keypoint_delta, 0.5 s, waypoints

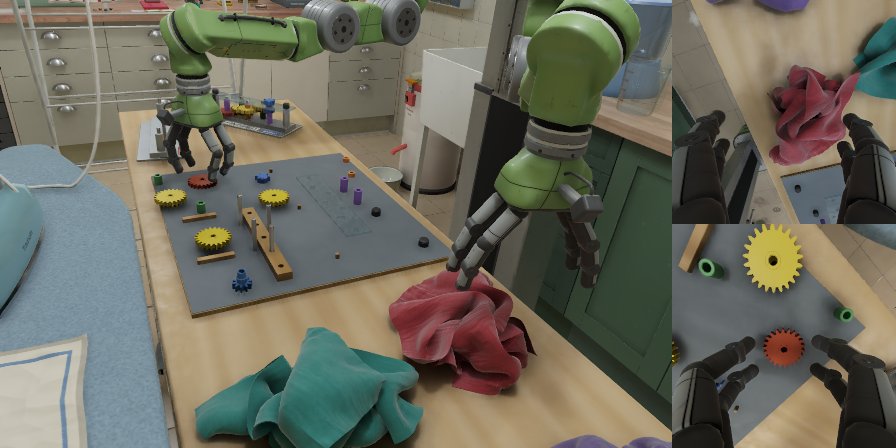R -246 411 924, 0 100 0, -90 0 43, 62, tips 18 -39 147, 18 39 147, -18 39 147, -18 -39 147. L 231 332 492, 0 100 0, -100 0 -9, 126, tips 18 74 147, 18 -74 147, -18 -74 147, -18 74 147. Base. Camera 454, 2 49 87, 100 -4 0

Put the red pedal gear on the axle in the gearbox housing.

R500522500505500502495500500t500500500i500500500m500500500r500500500 L500500500 B500500500
